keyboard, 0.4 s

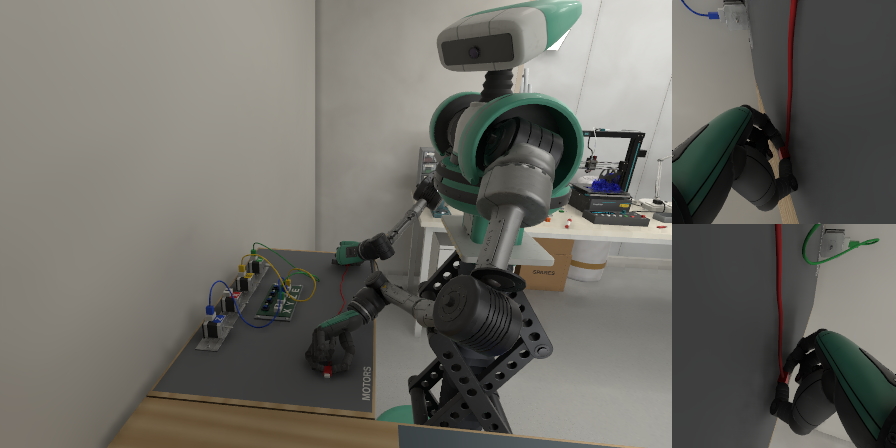R 50 559 1154, 6 61 79, -100 1 7, 4, tips 18 33 106, 18 60 108, 7 43 69, -9 41 62, -20 39 56. L -7 559 627, -9 61 -79, 99 0 -11, 4, tips 17 -33 106, 18 -60 107, 7 -43 69, -10 -41 61, -21 -40 56. Base. Camera 562, 1 34 94, 100 -2 0

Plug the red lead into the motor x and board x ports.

R> a1 r39 w1 k2 x4 thumb 0 -1 0 index 0 1 0 middle 0 0 -3 ring 0 1 -4 little -1 0 -3 L> a1 r35 i3 x4 thumb -1 -1 0 index 0 1 0 middle 0 0 -4 ring 0 -1 -4 little -1 0 -3
